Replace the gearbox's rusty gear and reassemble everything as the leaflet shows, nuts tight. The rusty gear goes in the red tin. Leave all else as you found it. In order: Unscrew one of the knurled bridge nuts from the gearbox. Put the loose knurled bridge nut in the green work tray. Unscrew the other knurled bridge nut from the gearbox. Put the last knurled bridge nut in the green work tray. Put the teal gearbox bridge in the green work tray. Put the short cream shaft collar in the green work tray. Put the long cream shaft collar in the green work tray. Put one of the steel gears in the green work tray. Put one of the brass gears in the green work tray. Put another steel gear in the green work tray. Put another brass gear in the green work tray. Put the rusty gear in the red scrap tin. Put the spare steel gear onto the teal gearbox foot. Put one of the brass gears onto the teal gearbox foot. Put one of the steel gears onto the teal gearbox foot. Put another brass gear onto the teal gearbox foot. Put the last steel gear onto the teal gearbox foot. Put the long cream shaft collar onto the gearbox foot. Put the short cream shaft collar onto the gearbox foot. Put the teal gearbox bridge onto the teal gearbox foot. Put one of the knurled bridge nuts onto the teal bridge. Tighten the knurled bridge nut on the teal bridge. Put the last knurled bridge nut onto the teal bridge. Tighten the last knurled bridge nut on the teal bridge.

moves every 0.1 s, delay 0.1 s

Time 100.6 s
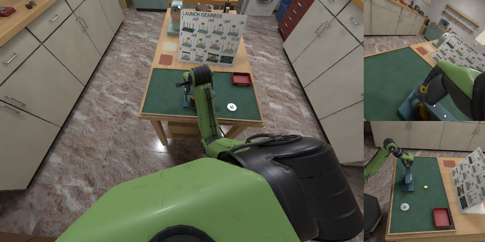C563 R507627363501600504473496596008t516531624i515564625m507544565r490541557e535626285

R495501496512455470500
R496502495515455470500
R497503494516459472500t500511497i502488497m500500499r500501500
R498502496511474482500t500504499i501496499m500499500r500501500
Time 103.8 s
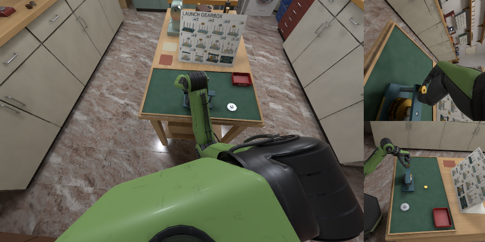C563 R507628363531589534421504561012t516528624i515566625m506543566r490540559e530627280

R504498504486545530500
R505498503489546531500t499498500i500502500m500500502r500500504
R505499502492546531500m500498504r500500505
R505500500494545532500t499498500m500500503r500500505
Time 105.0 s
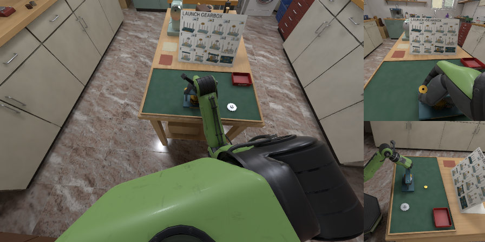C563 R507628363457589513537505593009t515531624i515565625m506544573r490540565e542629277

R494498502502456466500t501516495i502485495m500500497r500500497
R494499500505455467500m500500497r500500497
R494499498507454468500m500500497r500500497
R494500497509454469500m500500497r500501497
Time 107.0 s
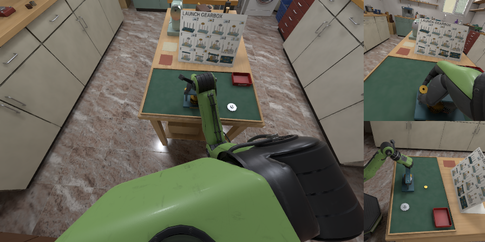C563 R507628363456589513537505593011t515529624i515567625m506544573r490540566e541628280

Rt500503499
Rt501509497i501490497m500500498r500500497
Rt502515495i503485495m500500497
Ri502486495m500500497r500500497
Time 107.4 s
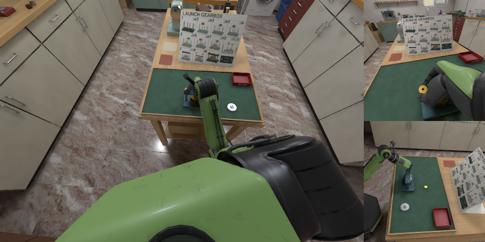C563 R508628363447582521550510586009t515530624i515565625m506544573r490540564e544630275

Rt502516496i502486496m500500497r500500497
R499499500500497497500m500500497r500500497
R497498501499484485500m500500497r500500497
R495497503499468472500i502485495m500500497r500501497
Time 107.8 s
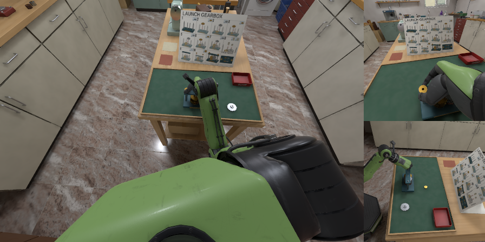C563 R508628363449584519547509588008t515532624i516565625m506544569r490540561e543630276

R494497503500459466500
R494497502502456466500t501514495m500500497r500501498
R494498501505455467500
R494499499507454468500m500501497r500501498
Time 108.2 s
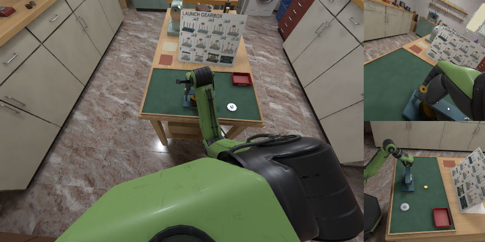C563 R507627363490599502491497600008t516531624i516564625m506544565r490541558e537626284

R494500497510454469500
R495501496512454470500
R496502495515455470500
R496502495516459472500t500511497i501489497r500501500
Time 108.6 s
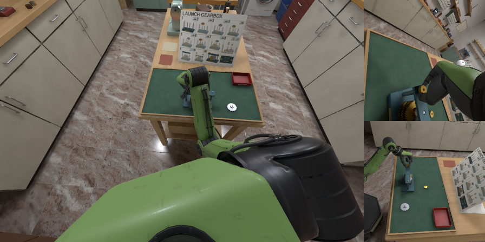C563 R507627363526593524430501572008t516531624i516564625m506545563r490542556e531626284

R498501496511474482500t500504499i500497499r500501500
R499500499503493495500t500499500i501501500r500499500
R501499502493515511500t500499500i501502500r500499500
R502498504486533523500t499498500i500503500
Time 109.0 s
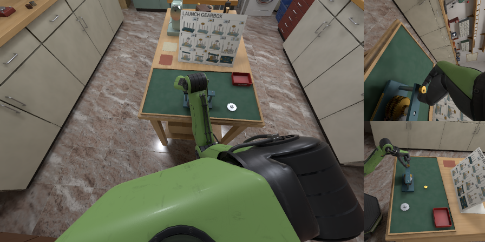C563 R506627363534584543414508551011t516529624i516565625m506545563r490542556e529628278

R503498505484543529500t500498500i500503500
R504498505486545530500i500501500
R504499503489546530500t500498500m500499502r500500502
R505500501492546531500t500497500i500501500m500499506r500499505
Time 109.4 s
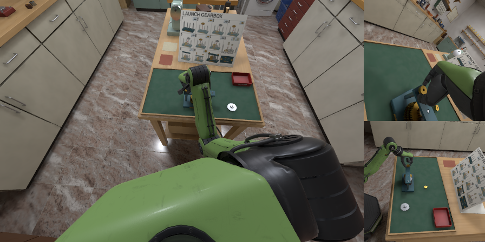C563 R507627363510599508458497591014t516527624i516568625m506545563r490542556e532626285

R505500500495546532500m500498507r500498506
R506501499497545533500t499504500i499498500m500500509r500499508
R506502498499543535500t499504500
R506502497501539534500t500504500r500500503
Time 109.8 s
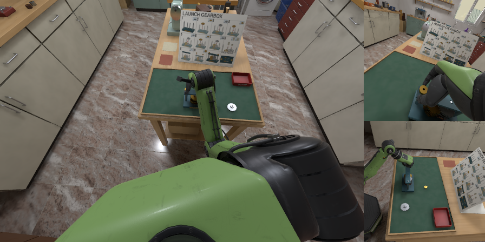C563 R507627363466594507524501597013t515527624i515568625m506543572r490540564e539627282

R504501498501525523500t500502500i500497500
R501500500500507506500t500499500i500501500
R497499502499485486500t501506499i501494499m500500499r500500499
R495498503499468471500t501512497i502488497m500500497r500500497
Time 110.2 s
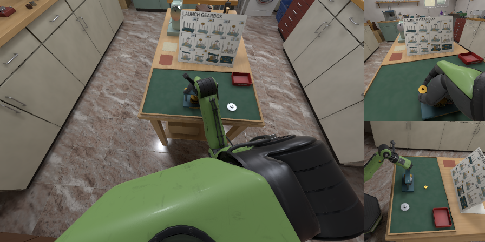C563 R508627363449584519547509588011t515529624i515567625m506543574r490540566e543630276

R494497503500459465500t501516495i502484495
R494498502502456466500i502486496m500500497r500500497
R494499500505455467500t500516495i502486496m500500497r500500497
R494499499507454468500m500500497r500500497
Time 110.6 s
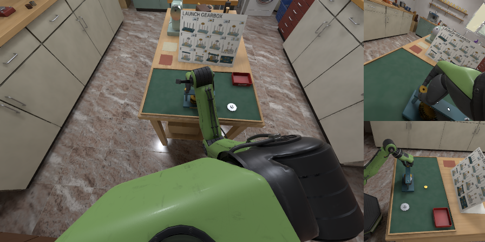C563 R507627363490599503491496599008t516531624i515564625m507544570r490540562e537626284

R495501498509454469500m500500497r500500497
R495501496512454470500m500500497r500501497
R496502495515455470500
R497503495516459472500t500511497i502489497m500500498
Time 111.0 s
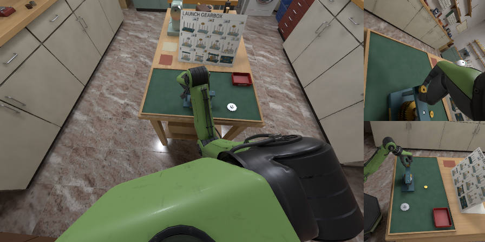C563 R507627363526593524430501571008t516531624i515564625m507544566r490541558e531626284

R498502497511474482500t500504499i501496499m500500501r500499501
R499501499503493495500t500499500i500501500
R501499502493516511500t500498500i500502500
R502498505486533523500t500498500i500503500
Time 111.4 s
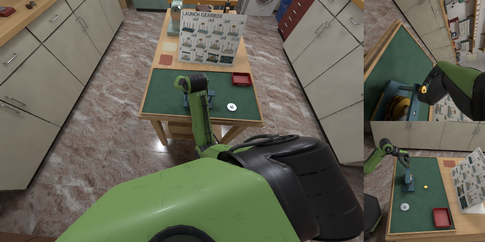C563 R506627363534584543414508551010t516529624i515565625m507544567r490540559e529628278

R503498506484542529500t500498500i500503500
R503498504486545530500i500501500
R504498502489546531500t500498500m500500501r500500501
R505499501492546531500t499497500i500501500m500500504r500500504
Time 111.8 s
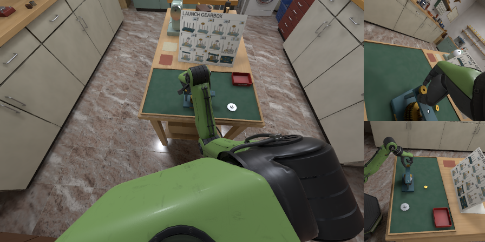C563 R507627363510599508458497591014t516527624i515568625m507544567r490540559e532626285

R506500501494546532500m500500502r500500505
R506502499496545533500t499504500i500498500m499500506r500500506
R505502498499543535500
R506502497501539534500i500497500
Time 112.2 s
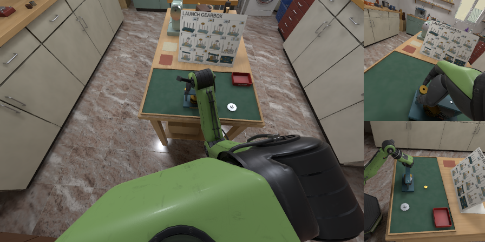C563 R507627363466594507524501597013t515527624i515568625m506543572r490540565e539627283

R504501498501525523500t500502500i500497500
R501501499501507507500i500496500
R497499502500485486500t500502500i500498500r500500499
R496498503499468471500t501508498i501492498m500500498r500500498
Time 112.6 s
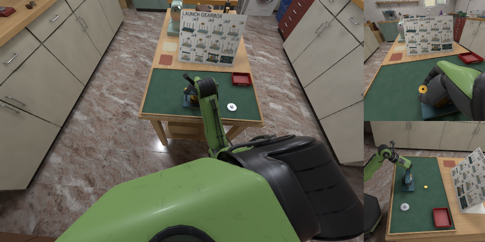C563 R507628363449584519547509588010t515530624i515566625m506543574r490540566e543630276

R494497503500459465500t501514496i502486496m501500497r500500497
R494498502502456465500t501516495i502485495m500500497r500500497
R494499500504455467500t500517494i502485495m500500497r500500497
R495499499507454468500t500515495i502487496m500500497r500500497
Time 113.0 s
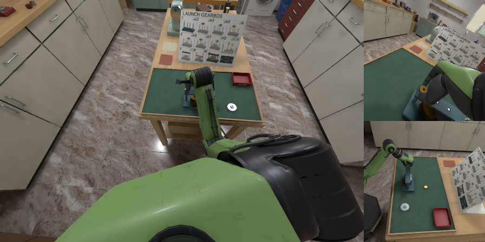C563 R507627363490599503490496599008t517531624i516564625m506543571r490540563e537626284

R495500498510454469500t499516495i502485496m500500497r500500497
R495501496512454470500m500500497r500500497
R496502495515455470500m500500497r500501497
R497503495516459472500t499512496i501489496
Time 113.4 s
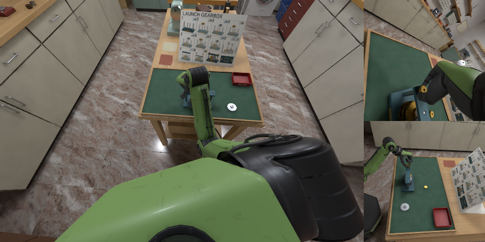C563 R507627363526593524430501571007t517531624i516564625m506543567r490540559e531626284

R499502497511474482500t500504499i501496499m500500501r500500501
R500501500503493495500t500499500i501501500m500500502r500499502
R501499503493516511500t500498500i501502500
R502498505486533523500t499497500i500503500
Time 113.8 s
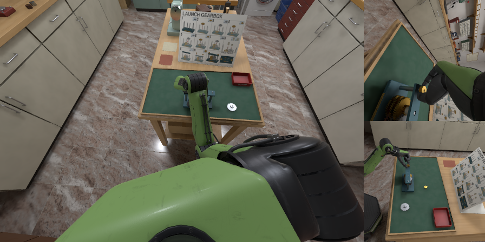C563 R506627363534584543414509551010t518530624i516565625m506543568r490540559e529628278

R503498506485542529500t499497500i499504500
R504498504486545530500i500503500
R504499502489546531500t499497500i500501500m500500502r500500503
R505499501492546531500t499497500m500500505r500500505
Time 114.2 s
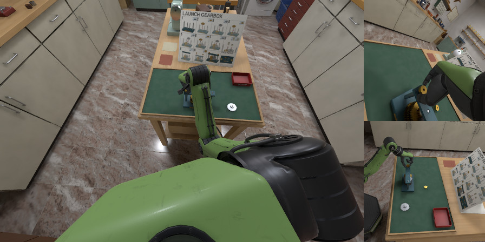C563 R507627363510599508458497591015t517527624i516569625m506543568r490540560e532626285

R505500500495546532500t498498500i499500500m500500505
R506501499497545533500t498504500i499497500m500500504r500500504
R506502498499543535500t499505500r500500502
R506502497501539534500i500496500
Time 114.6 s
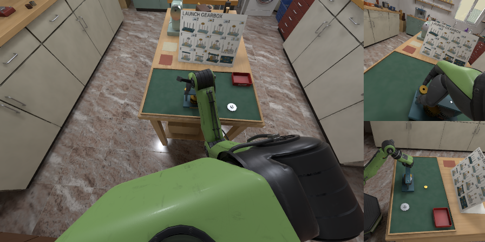C563 R507627363466594507524501597014t515527624i515568625m506543574r490540566e539627282

R504502498501525523500t501500500i500499500
Rt501504499i501495499m500500499r500500499
Rt501510497i502489497m500500497r500500497
Rt501516495i502484495
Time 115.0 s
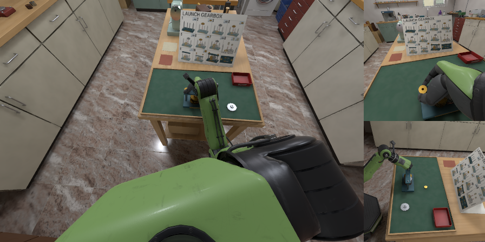C563 R508627363447582521550510586010t515530624i516565625m506543573r490540565e543630275

Rm500500497r500500497
Rm500500497r500500497
R499499500500497497500m500500497r500500497
R497498501499484485500m500500497r500500497
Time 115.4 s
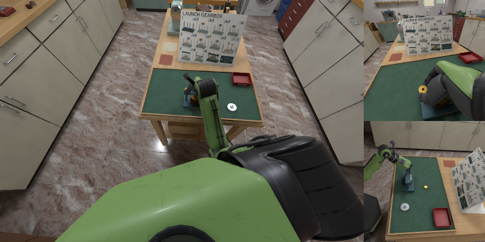C563 R508628363447582521549510586008t515531624i515564625m507543569r490540561e544630275

R495497503499469472500m500500497r500501497
R494497503500459465500
R494497501502456465500m500500497r500501498
R494498500505455467500
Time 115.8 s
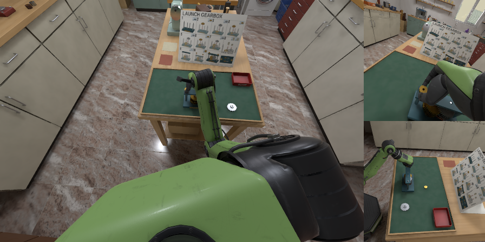C563 R507627363479598503507498600008t516531623i515564625m507543566r490541558e539627283

R494499499507454469500
R494500497509454469500m500501499r500501499
R495501496512454470500
R496502495515455470500
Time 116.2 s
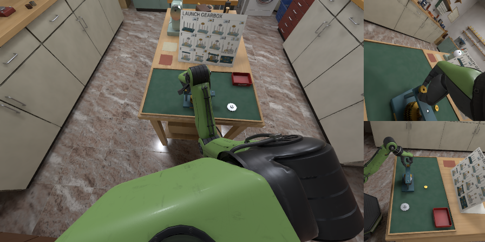C563 R507627363519597515443499582008t516531623i515564625m507544563r490542556e532626285

R497503495516459472500t500511497i502489497r500501500
R498502496511474482500t500504499i501496499r499500500
R499501499503493495500t500499500i500501500r500499500
R501499502493516511500t500498500i500502500r500499500
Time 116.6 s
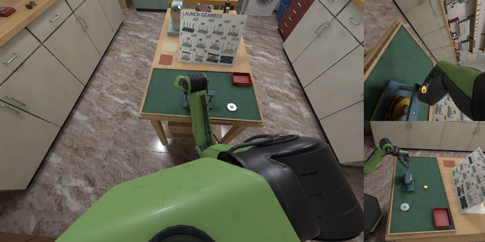C563 R506627363534582546413510548009t516530624i515564625m507544563r490542556e529628278

R502498505486533523500t500498500i500503500
R503497506484542529500
R503498504486545530500i500501500
R504499503489546531500t500499500m500500501r500500501
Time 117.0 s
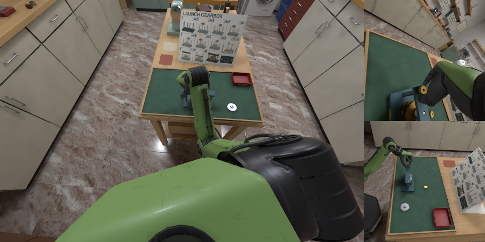C563 R507627363519597515443498582013t516528624i515567625m507544563r490542556e531626284

R505499501492546531500t500498500i500501500m500499504r500499503
R506500500494546532500t499497500m500500506r500499505
R506501499497545534500t499503501i500498501m499500510r500499509
R506502498499544535500
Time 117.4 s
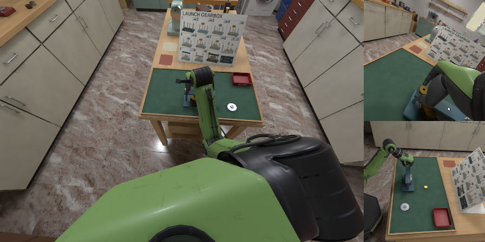C563 R507627363478597503508498600015t516526624i515568625m507544568r490541560e537626285

R506502497501539534500i500496500
R504502498501524522500t500503499i500496499m500500501r500500501
R501501499500507506500t501508498i501491498m500500498r500500498
R497499502499485486500t501514496i502485496m500500497r500500497
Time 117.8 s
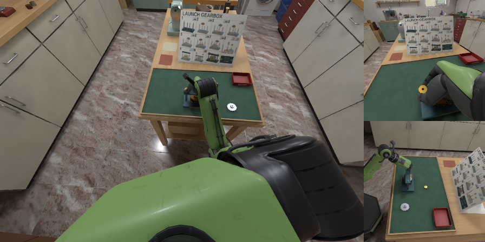C563 R507627363447582520549510586010t515530624i515566625m506544574r490540566e543630276

R495497503499468471500t501516495i502483495m500500497r500500497
R494497503500459466500m500500497r500500497
R494498502502456466500t501516495i503483495m500500497r500500497
R494499500505455467500m500500497r500500497
